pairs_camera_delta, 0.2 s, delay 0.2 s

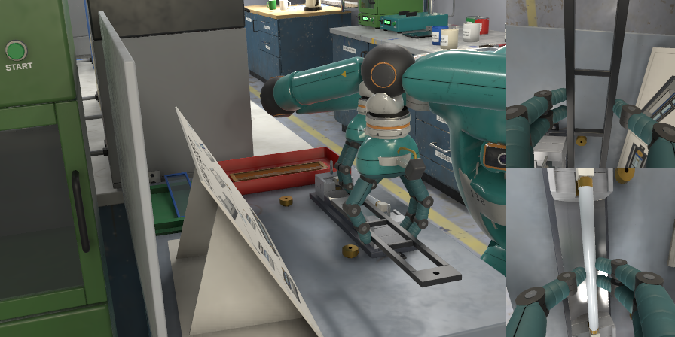R 208 40 1234, -14 97 18, -96 -8 -27, 9, tips 0 -13 145, 12 13 146, -12 13 146. L 195 90 915, 6 95 32, -96 14 -23, 50, tips 0 33 145, 12 -33 146, -12 -33 146. Base. Camera 1334, -6 -95 -32

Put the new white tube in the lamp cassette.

R: position x=+0 y=+8 z=+6 grip=-9 thumb thumb_x=+0 thumb_y=+12 thumb_z=-5 index index_x=+0 index_y=-8 index_z=-3 middle middle_x=+0 middle_y=-9 middle_z=-3 | L: position x=+0 y=+0 z=+0 grip=-15 thumb thumb_x=+0 thumb_y=-27 thumb_z=-8 index index_x=+0 index_y=+23 index_z=-6 middle middle_x=+0 middle_y=+24 middle_z=-7 | base forward=+0 left=+0 turn_left=+0.0
